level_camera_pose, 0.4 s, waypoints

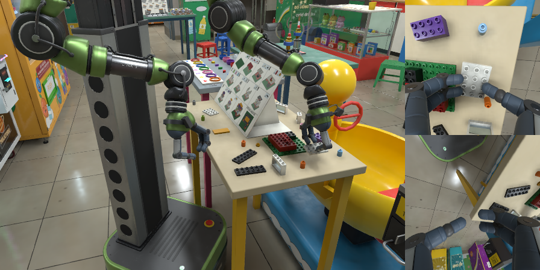R -27 458 751, 43 90 -4, 65 -27 71, 19, tips 0 -19 130, 12 17 131, -12 17 131. L 350 497 844, 7 99 12, 22 10 -97, 29, tips 0 23 129, 12 -22 130, -12 -23 131. Base. Camera 542, -2 46 89, 100 3 0
R493614438543590496565473571019t500500500i500500500m500500500 L587624461507599512522510403029t500500500i500500500m500500500 B500500500

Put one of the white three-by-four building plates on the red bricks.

R494614438542590496565473571018 L580619466526596513437527427014t500489494i500508497m500509496
